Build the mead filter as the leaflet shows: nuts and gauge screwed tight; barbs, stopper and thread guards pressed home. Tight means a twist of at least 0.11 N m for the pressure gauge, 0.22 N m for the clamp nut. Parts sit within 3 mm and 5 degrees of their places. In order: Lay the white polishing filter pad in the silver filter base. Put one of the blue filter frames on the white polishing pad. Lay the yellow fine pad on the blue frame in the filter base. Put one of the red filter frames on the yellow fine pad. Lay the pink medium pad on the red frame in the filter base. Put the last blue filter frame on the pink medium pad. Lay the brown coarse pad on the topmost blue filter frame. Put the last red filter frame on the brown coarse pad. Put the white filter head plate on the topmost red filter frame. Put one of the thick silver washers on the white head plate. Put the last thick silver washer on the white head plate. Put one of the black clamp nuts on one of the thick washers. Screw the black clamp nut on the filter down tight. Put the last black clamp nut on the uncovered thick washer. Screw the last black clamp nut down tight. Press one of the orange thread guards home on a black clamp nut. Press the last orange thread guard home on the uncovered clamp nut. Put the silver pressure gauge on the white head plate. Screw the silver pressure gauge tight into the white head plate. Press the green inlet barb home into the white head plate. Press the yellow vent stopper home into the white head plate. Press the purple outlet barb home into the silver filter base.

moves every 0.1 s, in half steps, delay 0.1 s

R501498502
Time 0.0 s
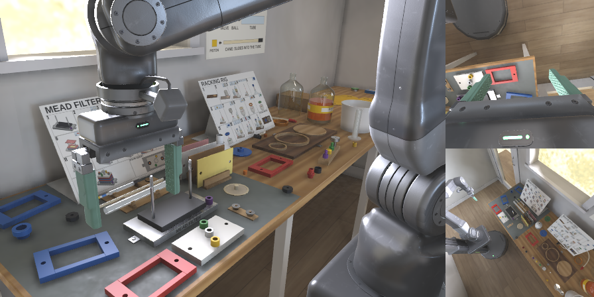C521 R473559350500600500432500426110e555460367

R503492510
R503484521
R504480546500502500500
R503482572500506500500
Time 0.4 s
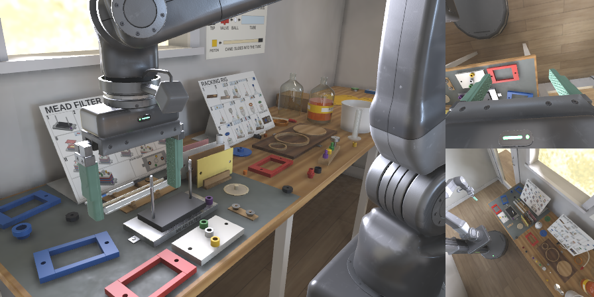C521 R474557354500600500432500427110e557459368

R505492599500510500500
R506502617500516500460
R507508626500522500460
R508510628500530500460
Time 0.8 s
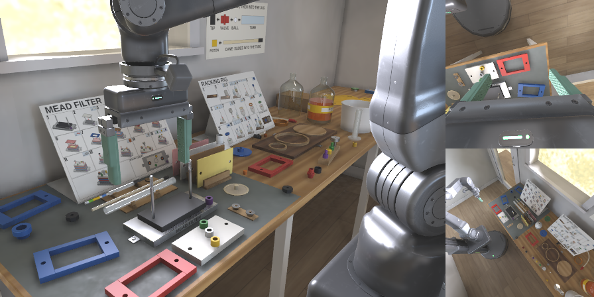C521 R475556377500600499424500435110e558458374

R508514628501536502500
R506518629503540501460
R506520629502542499460
R506522629502544499460
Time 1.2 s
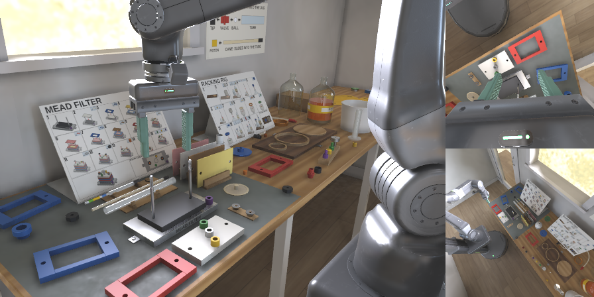C521 R476560404500600499409500459048e555459381

R508522628503544501478
R507522626503544501500
R505524627500544500500
R505526627500544500500
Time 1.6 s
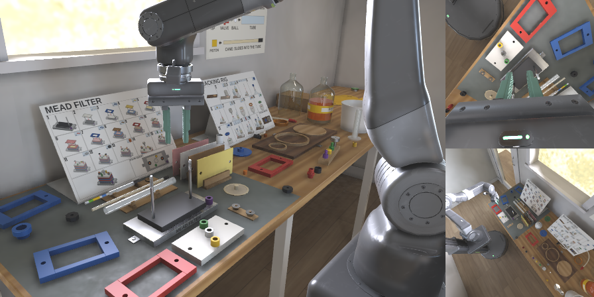C521 R477566434500600499400500494026e547462390

R507528626503544501500
R507528626503544501500
R507528626502544499500
R507528626502544499500
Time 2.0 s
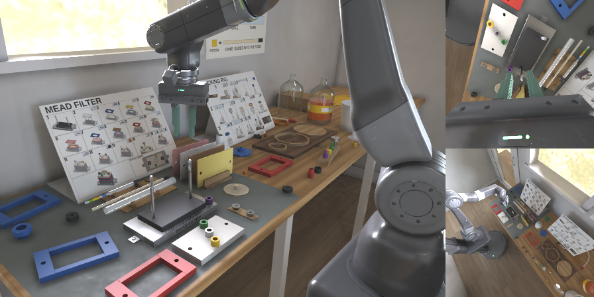C521 R478571458500600499402500522026e539468404

R506530624503544501500
R505530623501542502500
R506530621500540500500
R507532623502536499500
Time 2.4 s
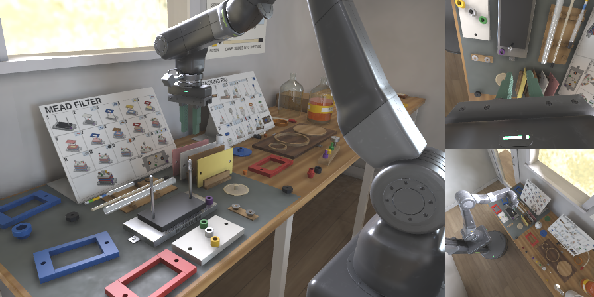C521 R479577484500600499414500551026e532478420

R506534621503530501500
R505536620503524501500
R505536611501518502500
R504534597501512502500
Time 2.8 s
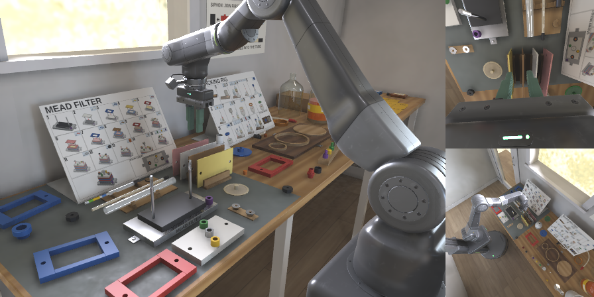C521 R480585510500600499425500566026e527492437

R504528574
R505524548502502499500
R503516524
hold
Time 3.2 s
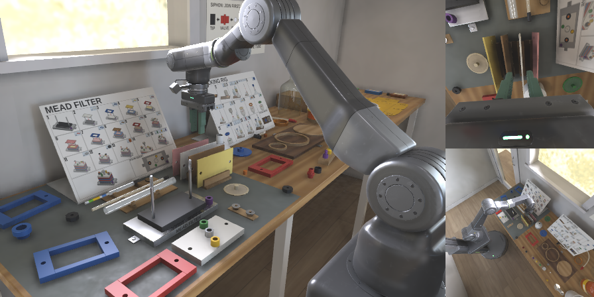C521 R481591522500600500427500568026e525502446

hold
hold
R499498498
R500502500
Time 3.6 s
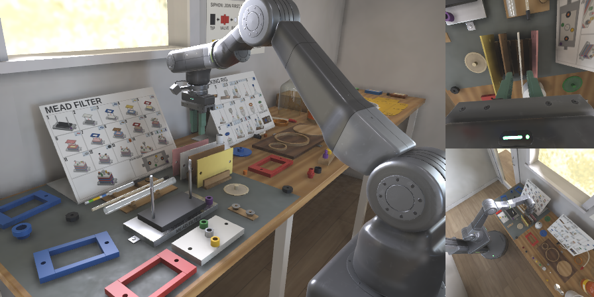C521 R481591522500600500427500568026e525502446

R504514502
R507530508500502500500
R507546508
R503556505500502500500
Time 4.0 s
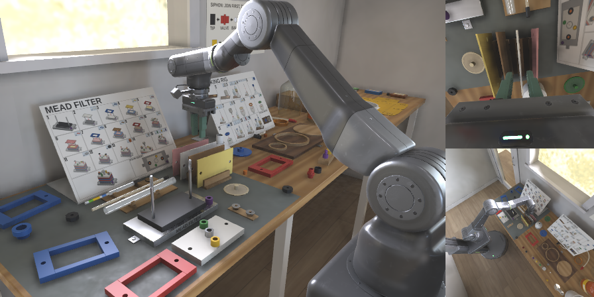C521 R482597524500600500427500569026e524505448

R502558499
R501554497
R501538497
R501522497
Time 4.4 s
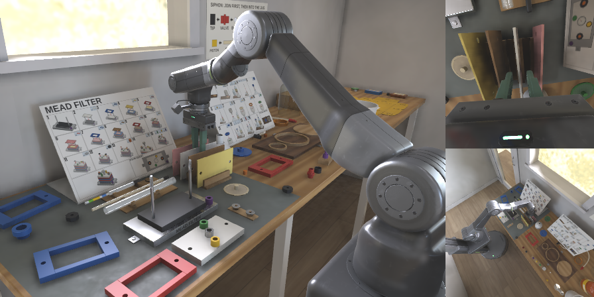C521 R482608524500600500428500569026e522510450

hold
R502500499
R502498499500500500474
hold
hold
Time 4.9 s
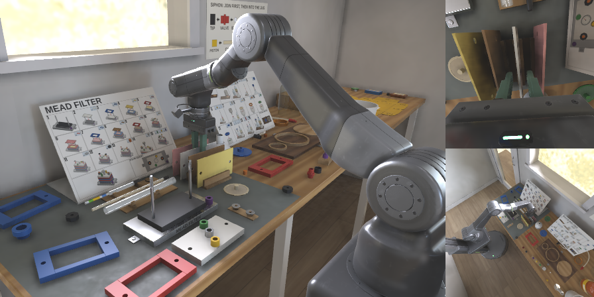C521 R482609524500600500428500569026e522510450

hold
hold
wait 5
R501496497
hold
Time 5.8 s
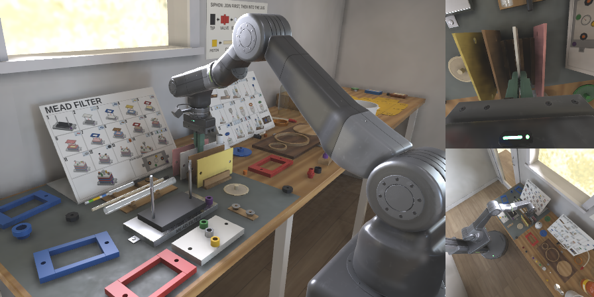C521 R482609524500600500428500569003e522510450

hold
R501498497
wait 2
R501490497
R501478497
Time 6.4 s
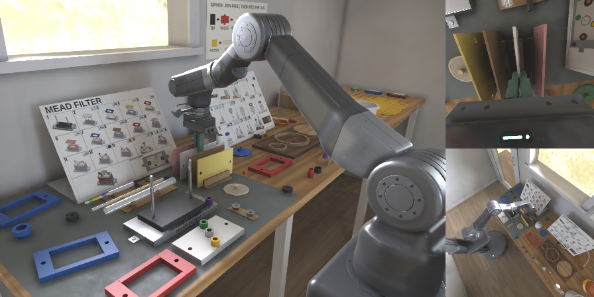C521 R482609524500600500427500569003e522510450

R501458497
R500438496
R494420482500498500500
R483406463500496500500
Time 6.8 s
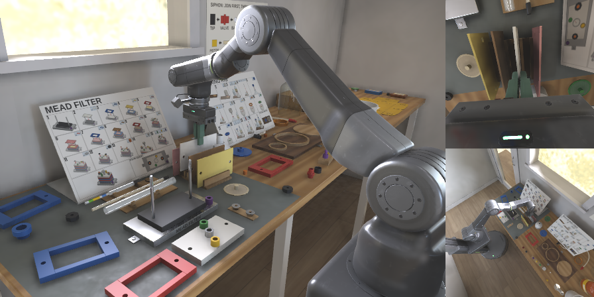C521 R482597522500600500427500569003e524504447

R472400444500494500500
R467402431500492500500
R462410423500490500500
R459416418500490500500
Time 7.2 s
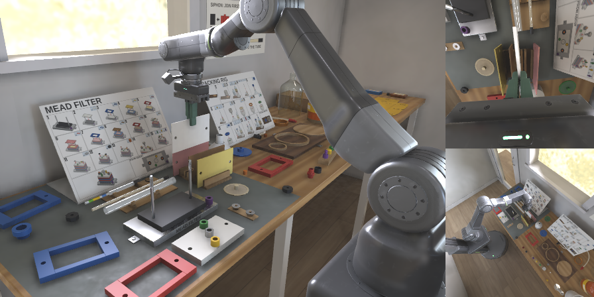C521 R475577509500600500423500564003e525492435

R460430417500492500500
R462446423
R473470442498498501500
R483494463
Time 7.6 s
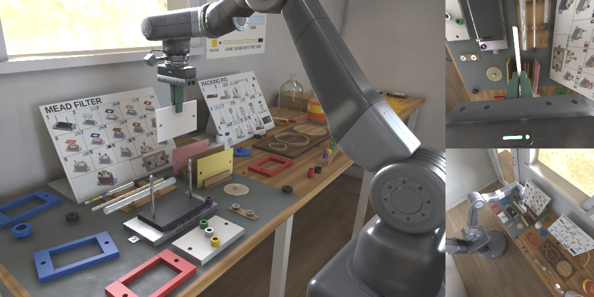C521 R466565493500600500421500561003e525485425

R493504483
R498504492
hold
hold
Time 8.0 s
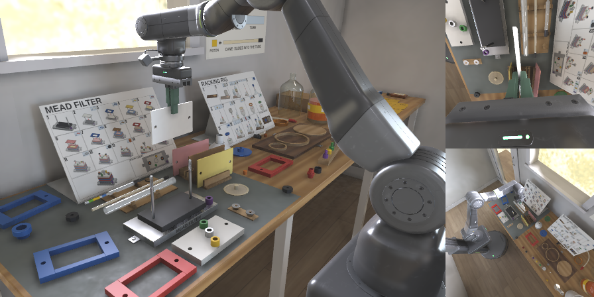C521 R465566491500600500421500561003e525484424

hold
B501496501
B505487502
B510474505
B515462507
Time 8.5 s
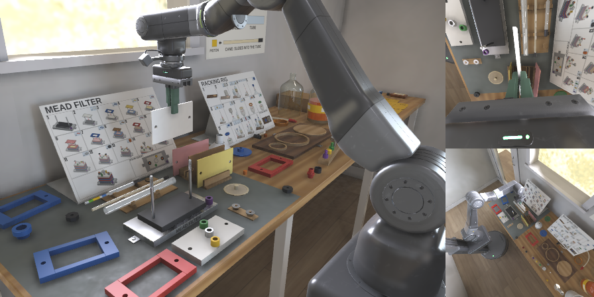C521 R466566493500600500421500561003e526484428

B519452509
B522445510
B523442511
B523441511
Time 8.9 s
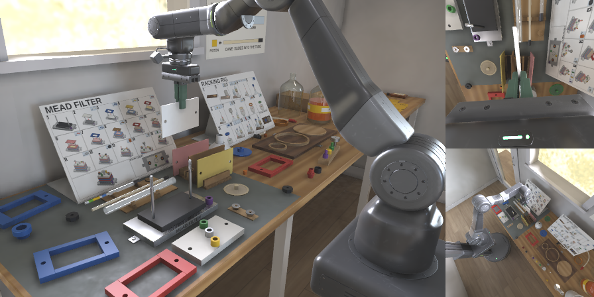C521 R471566514500600500419500558003e533484449

B521444510
B519450509
B516459507
B512470506
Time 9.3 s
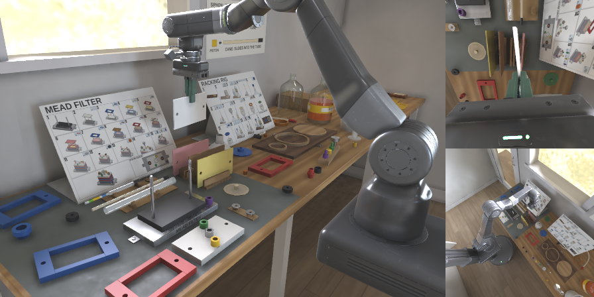C521 R476566533499600500417500556003e540484469

B507482504
hold
R500496496
hold
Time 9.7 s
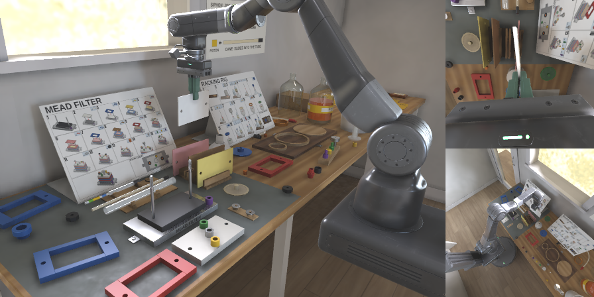C521 R477566536500600500417500555003e541484473

hold
hold
hold
hold
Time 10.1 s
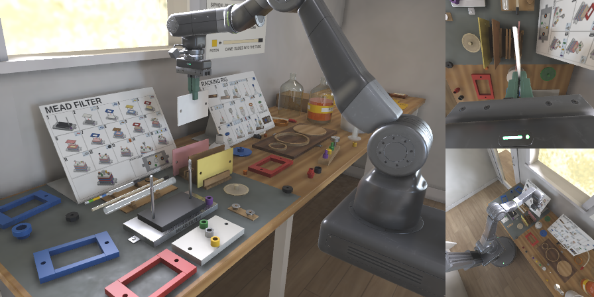C521 R477566536500600500417500555003e541484473

R503492485502498499500
R505488469502492496500
R508494442509484483500
R512506418517474469500
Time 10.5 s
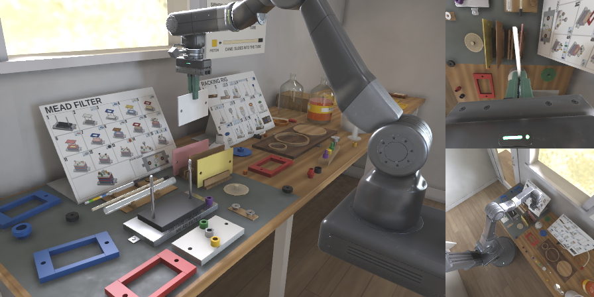C521 R478565530505600503414503551003e541482468

R515514408532460451500
R518516413545446439500
R517516423556440433500
R513510432557438432500
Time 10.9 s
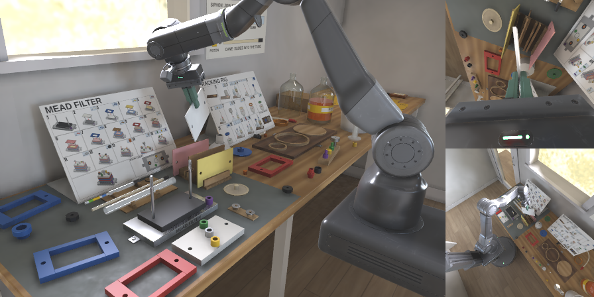C521 R481568512536585539407529522003e534481452

R509506437558436433500
R503506438557432434500
R500506437555430435500
R497506435551428437500
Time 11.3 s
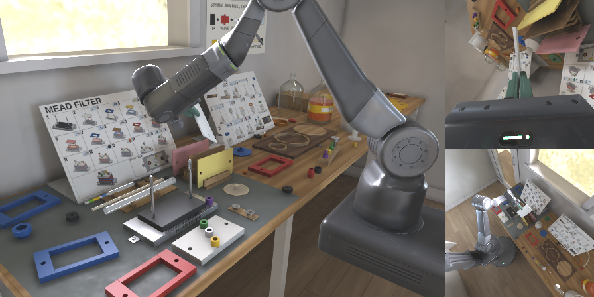C521 R481570498536538585426567500003e526486436

R491510433549424441500
R487514426547420442500
R485520419543416447500
R483526408538414450500
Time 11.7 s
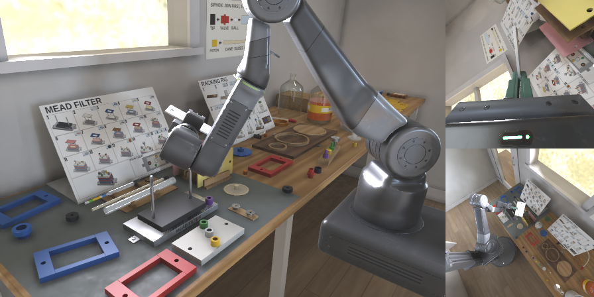C521 R478573482487499599463593496003e521491427

R485534395529412455500
R486544385522414462500
R492548391512430472500
R494548406505450481500
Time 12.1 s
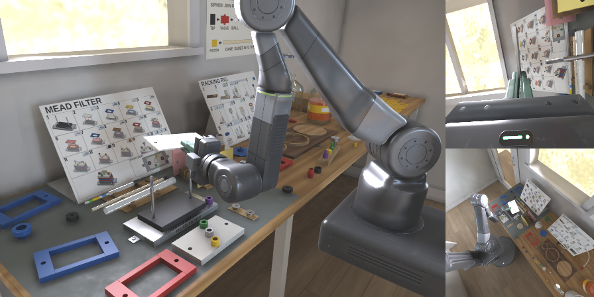C521 R475584456429497571495600499003e518495425

R498540437502470487500
R499528466502484492500
R500514488
hold
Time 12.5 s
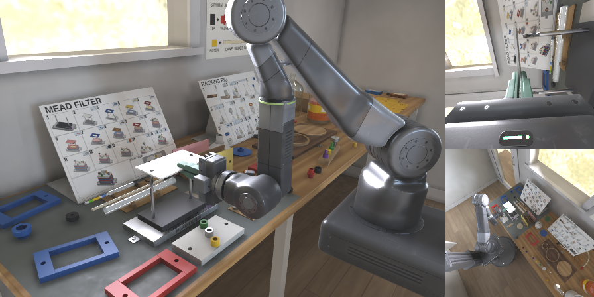C521 R475589449422500563500600500003e515499423

hold
hold
R501498502
hold
R502498503
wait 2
